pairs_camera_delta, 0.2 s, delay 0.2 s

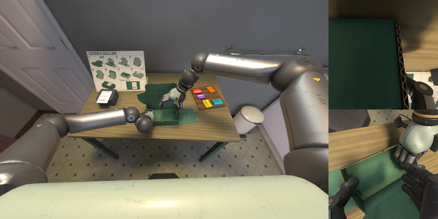R 26 -7 665, -42 64 64, -89 -42 -17, 81, tips 0 -56 146, 23 45 147, 0 43 147, -23 43 147. L -114 27 753, -8 -20 98, -100 -1 -8, 7, tips 0 17 143, 23 -12 144, 0 -8 145, -23 -4 145. Base. Camera 1459, 0 -59 -80

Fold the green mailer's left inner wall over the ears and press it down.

R: position x=-100 y=-8 z=+26 rotation rx=+17.3 ry=-0.4 rz=-12.8 grip=-15 thumb thumb_x=+0 thumb_y=+10 thumb_z=-1 index index_x=+0 index_y=-7 index_z=-1 middle middle_x=+0 middle_y=-5 middle_z=-1 ring ring_x=+0 ring_y=-5 ring_z=-1 | L: position x=+0 y=+3 z=+2 rotation rx=+1.1 ry=-1.1 rz=+0.4 grip=-7 thumb thumb_x=+0 thumb_y=-24 thumb_z=-12 index index_x=+0 index_y=+4 index_z=-1 middle middle_x=+0 middle_y=+12 middle_z=-6 ring ring_x=+0 ring_y=+12 ring_z=-6 | base forward=+0 left=+0 turn_left=+0.0
